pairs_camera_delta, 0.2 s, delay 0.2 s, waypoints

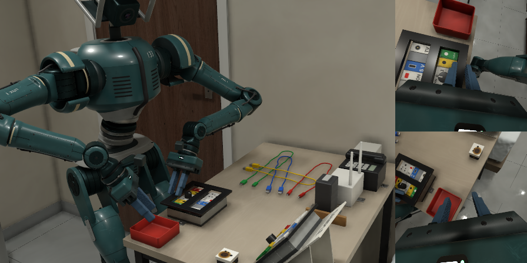R -127 210 1175, 62 73 29, 7 32 -94, 50. L -72 192 1416, -30 93 -21, -82 -14 55, 20. Base. Camera 691, -6 -95 -32

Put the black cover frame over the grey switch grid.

R: position x=+0 y=-1 z=-1 rotation rx=-0.3 ry=+0.0 rz=+0.1 | L: position x=+1 y=+4 z=+1 rotation rx=+1.2 ry=-0.6 rz=+1.5 grip=-20 | base forward=+0 left=+0 turn_left=+0.0
